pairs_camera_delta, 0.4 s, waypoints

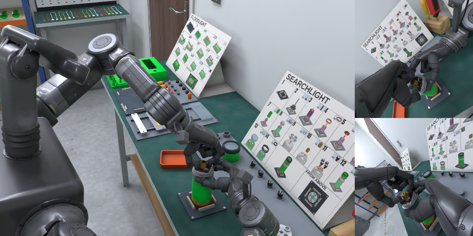R 77 152 927, -80 -7 59, 55 -45 70, 49, tips 18 15 124, 29 79 125, 5 80 125, -10 43 56, -22 42 51. L 70 129 922, 0 84 54, -96 14 -23, 11, tips 17 -29 107, 17 -66 108, 6 -44 74, -10 -40 65, -22 -39 59. Base. Camera 1533, 0 -85 -53

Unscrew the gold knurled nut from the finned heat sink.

R: position x=+0 y=+6 z=+4 rotation rx=-0.9 ry=-0.1 rz=-0.1 grip=-15 thumb thumb_x=+1 thumb_y=+48 thumb_z=-19 index index_x=-8 index_y=-28 index_z=-7 middle middle_x=+1 middle_y=-25 middle_z=-8 ring ring_x=+0 ring_y=-1 ring_z=+0 little little_x=+0 little_y=+0 little_z=+0 | L: position x=+2 y=+1 z=+1 rotation rx=-0.5 ry=+37.8 rz=+23.7 grip=+1 thumb thumb_x=+0 thumb_y=+0 thumb_z=+0 index index_x=+0 index_y=+1 index_z=+0 middle middle_x=+0 middle_y=+0 middle_z=+0 ring ring_x=+0 ring_y=+0 ring_z=+2 little little_x=+0 little_y=+0 little_z=+1 | base forward=+0 left=+0 turn_left=+0.0
